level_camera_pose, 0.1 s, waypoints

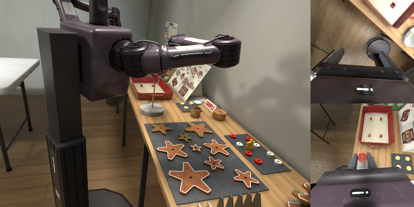R 35 308 1130, -29 71 64, 91 0 42, 29. L -253 300 1361, 0 100 0, 72 0 -69, 110. Base. Camera 555, 4 40 91, 100 -10 0
R509577532471571564591500542029 L437575590500600500572500431110 B500500500

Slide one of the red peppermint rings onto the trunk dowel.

R509591532471571564591500542024
